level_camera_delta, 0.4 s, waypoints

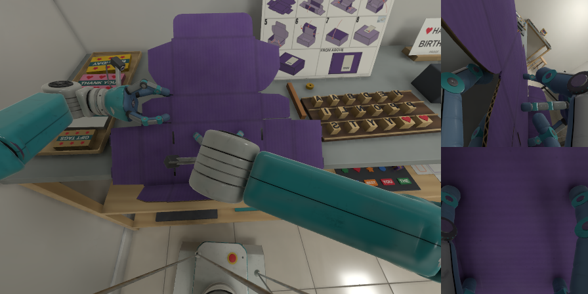R -3 356 217, -4 83 56, 68 -39 62, 126, tips 0 -74 123, 74 0 122, 0 75 122, -75 0 122. L -130 286 317, 99 13 6, 13 -99 4, 62, tips 0 38 123, 37 0 123, 0 -38 123, -38 0 123. Base. Head 3 56. Camera 1184, 0 82 57, 100 0 0

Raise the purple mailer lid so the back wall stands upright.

R501508505502501499494t500503502i500500500m500495502r509500504 L509488486527512498501t500501500i500500500m500500500r500500500 B500500500
